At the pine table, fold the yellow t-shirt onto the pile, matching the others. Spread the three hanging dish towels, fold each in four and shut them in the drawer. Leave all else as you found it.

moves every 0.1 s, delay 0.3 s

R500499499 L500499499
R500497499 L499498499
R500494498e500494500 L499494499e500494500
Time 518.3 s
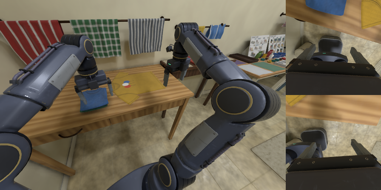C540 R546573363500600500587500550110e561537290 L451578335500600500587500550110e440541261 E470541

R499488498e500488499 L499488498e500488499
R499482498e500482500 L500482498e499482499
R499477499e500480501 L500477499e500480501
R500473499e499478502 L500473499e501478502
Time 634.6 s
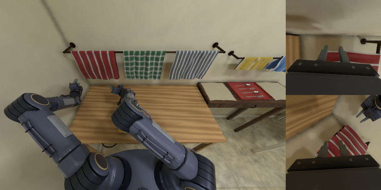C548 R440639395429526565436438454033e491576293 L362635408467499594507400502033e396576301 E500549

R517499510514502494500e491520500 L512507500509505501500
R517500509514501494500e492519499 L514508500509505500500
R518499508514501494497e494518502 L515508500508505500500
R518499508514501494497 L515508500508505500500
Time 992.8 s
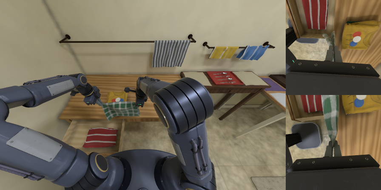C548 R492640347479597508502492600004e523540279 L429635347517598508499492600004e412543273 E500549

R475506495 L475506495e492504497
R475507495 L474507495
R474509495 L474509495
R475510496501500500500 L476509495
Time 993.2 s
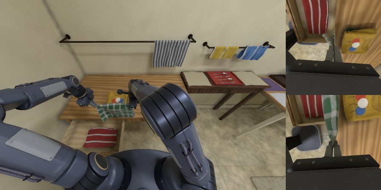C548 R482642346480597509502491600004e516543278 L419637346517598509498491600004e411543271 E500549

R475510496 L475510495501500500500
R476510496501500501500e483513498 L476510496
R476511495e482514499 L476512496
R478512496 L478512497
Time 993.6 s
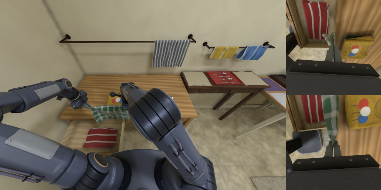C548 R472645344479597509502491600004e509547278 L409641344517598509498491600004e408545271 E500549

R479513497 L478512498
R481513498501500500500 L481513498
R482514499 L482513498
R484515499 L484515499
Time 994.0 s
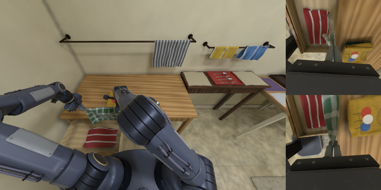C548 R462650343479597510502491600004e503552277 L399645343517598510499490600004e404548272 E500549

R486516501 L485516501
R486518503 L486519503501500500500
R487521504 L487520504
R488522505 L488522505
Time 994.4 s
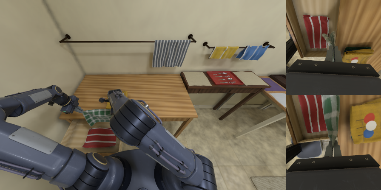C548 R453657342480597510502490599004e497557279 L390652343517598510498490599004e400552274 E500549

R489523506 L489523505
R491524505e488522508 L492524505
R493524502 L494524503
R496525500 L496525500e488519507
